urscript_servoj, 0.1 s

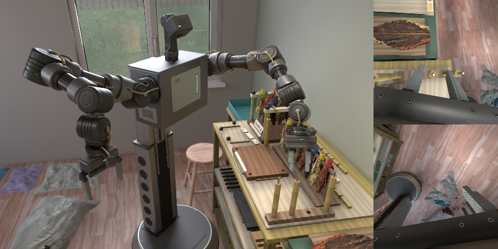R joints 19 123 -28 119 -69 25 110, 271 -601 334, 0 0 -100, 0 -100 0, 110. L joints 107 -2 -128 61 -29 24 -66, 703 -55 266, 27 -44 -85, -85 -52 0, 46. Torso joints 796. Camera 951 -1023 931, -56 69 -46, 79 62 -3
servoj([0.3247, 2.1531, -0.4821, 2.0727, -1.2053, 0.4282, 1.9190]) # right
rq_move(0) # right
servoj([1.8589, -0.0428, -2.2262, 1.0675, -0.4988, 0.4106, -1.1531]) # left
rq_move(149) # left
set_torso([0.796])

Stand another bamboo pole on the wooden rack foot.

servoj([0.3251, 2.1537, -0.4812, 2.0750, -1.2055, 0.4290, 1.9212]) # right
servoj([1.8485, -0.0514, -2.2311, 1.0363, -0.4839, 0.4356, -1.1763]) # left
